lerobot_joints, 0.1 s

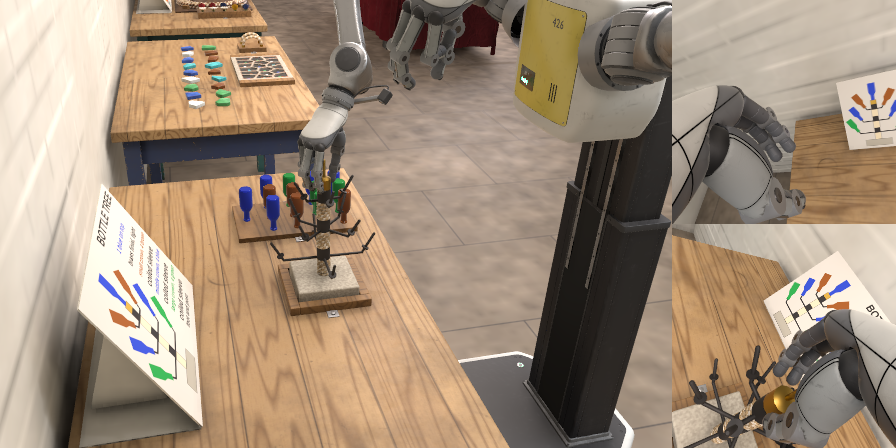R joints 108 41 -128 119 22 -29 107, 573 9 1024, 0 -1 -100, 74 67 0, 38, tips 14 24 134, 26 78 135, 6 78 135, -11 44 71. L joints 104 101 -76 109 -89 80 -120, 528 383 1345, 7 -16 -98, -91 -42 0, 39, tips 14 -23 134, 26 -78 136, 7 -78 136, -11 -43 71. Torso joints 810. Base. Camera 825 1168 1577, -20 -85 -48, -97 22 1
{"right_j1.pos": 107.9, "right_j2.pos": 40.5, "right_j3.pos": -128.4, "right_j4.pos": 118.7, "right_j5.pos": 22.5, "right_j6.pos": -28.7, "right_j7.pos": 106.8, "right_grip.pos": 37, "right_thumb_x.pos": 14.1, "right_thumb_y.pos": 23.5, "right_thumb_z.pos": 133.9, "right_index_x.pos": 25.6, "right_index_y.pos": 77.6, "right_index_z.pos": 134.9, "right_middle_x.pos": 6.4, "right_middle_y.pos": 78.4, "right_middle_z.pos": 134.6, "right_ring_x.pos": -10.6, "right_ring_y.pos": 43.5, "right_ring_z.pos": 71.2, "left_j1.pos": 104.4, "left_j2.pos": 101.5, "left_j3.pos": -75.5, "left_j4.pos": 109.2, "left_j5.pos": -89.3, "left_j6.pos": 80.1, "left_j7.pos": -119.6, "left_grip.pos": 38, "left_thumb_x.pos": 14.0, "left_thumb_y.pos": -22.9, "left_thumb_z.pos": 134.3, "left_index_x.pos": 26.0, "left_index_y.pos": -78.4, "left_index_z.pos": 135.9, "left_middle_x.pos": 6.9, "left_middle_y.pos": -78.1, "left_middle_z.pos": 135.5, "left_ring_x.pos": -11.0, "left_ring_y.pos": -43.5, "left_ring_z.pos": 71.0, "t1.pos": 810.3, "forward.pos": 0.0, "left.pos": 0.0, "turn_left.pos": 0.0}

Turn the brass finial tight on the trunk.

{"right_j1.pos": 107.3, "right_j2.pos": 41.8, "right_j3.pos": -130.4, "right_j4.pos": 110.4, "right_j5.pos": 16.2, "right_j6.pos": -4.2, "right_j7.pos": 90.2, "right_grip.pos": 37, "right_thumb_x.pos": 14.1, "right_thumb_y.pos": 23.6, "right_thumb_z.pos": 133.9, "right_index_x.pos": 25.6, "right_index_y.pos": 77.6, "right_index_z.pos": 135.0, "right_middle_x.pos": 6.5, "right_middle_y.pos": 78.3, "right_middle_z.pos": 134.6, "right_ring_x.pos": -10.6, "right_ring_y.pos": 43.5, "right_ring_z.pos": 70.9, "left_j1.pos": 104.3, "left_j2.pos": 101.6, "left_j3.pos": -75.5, "left_j4.pos": 109.1, "left_j5.pos": -89.3, "left_j6.pos": 80.0, "left_j7.pos": -119.8, "left_grip.pos": 38, "left_thumb_x.pos": 13.5, "left_thumb_y.pos": -23.1, "left_thumb_z.pos": 134.3, "left_index_x.pos": 26.1, "left_index_y.pos": -78.4, "left_index_z.pos": 135.9, "left_middle_x.pos": 6.9, "left_middle_y.pos": -78.1, "left_middle_z.pos": 135.5, "left_ring_x.pos": -11.1, "left_ring_y.pos": -44.3, "left_ring_z.pos": 70.6, "t1.pos": 810.3, "forward.pos": 0.1, "left.pos": -0.2, "turn_left.pos": 0.0}
